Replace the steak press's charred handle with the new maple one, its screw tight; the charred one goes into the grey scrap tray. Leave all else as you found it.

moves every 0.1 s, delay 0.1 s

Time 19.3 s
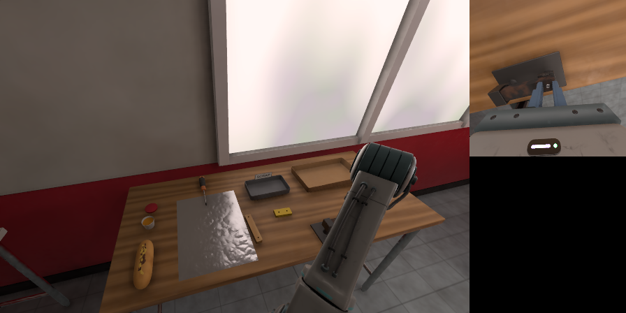C535 R626672387500600500600500495018e578565332

hold
R500500500500503500500
R499500501500500500500
R499500500500500500482
hold
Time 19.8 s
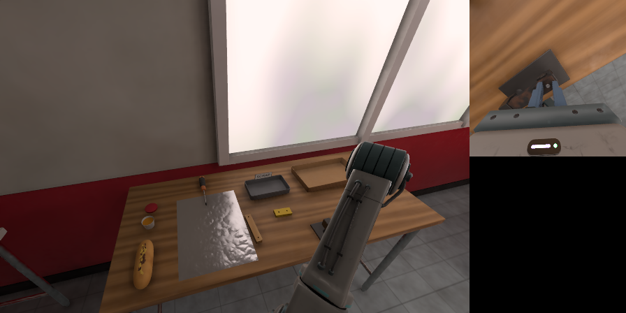C535 R626671387500600500596500472018e576564333

hold
hold
R500500500500498500500
R499500500500481500500
R499500500500459501500
R499500500500447501500
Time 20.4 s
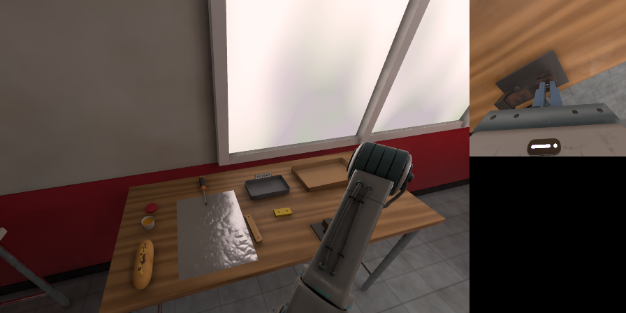C535 R626671387500600500600500491008e576564332

R499500500500444501500e516501487
R499500500500444501500
R499501500500444502500
R499501500500444502500
R498501500500444502500
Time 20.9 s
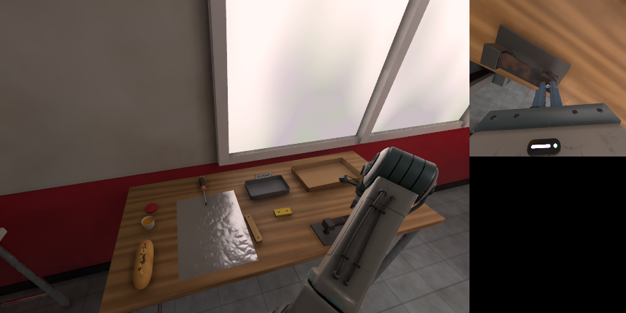C535 R627671387501600500558500581008e583565327

R498501500500444502500e516505487
R498501499500444502500
R498501499500444502500
R498501499500444502500
R498501499500444502500e515508489
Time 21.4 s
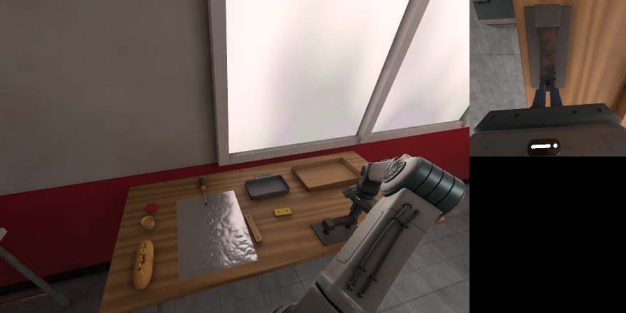C535 R627671387501600500449500586008e591567319

R498501499500444502500
R497501499500444502500
R497501499499444501500e513510490
R497501499499444501500
R497501499500444502500
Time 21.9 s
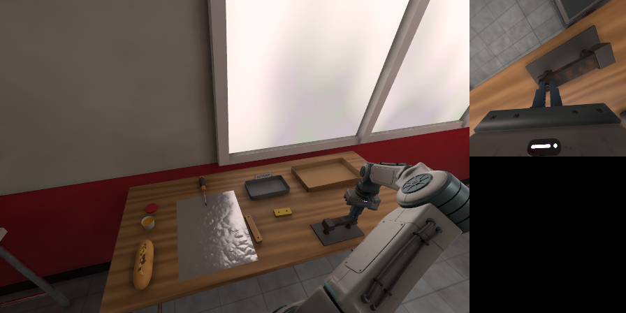C535 R627671387501600500400501510008e597571315

R497501500500444503500
R497501500499444503500e513514491
R497501500500444502500
R497501500500444502500
R497501500500444502500
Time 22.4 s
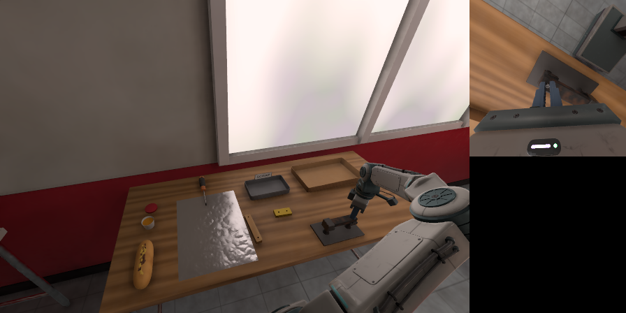C535 R627671387501600500442501419008e603577310

R497500500500443502500e511514492
R497500500500443503500
R497500500500444503500
R497500500500444502500
R497500501500445502500e508514494
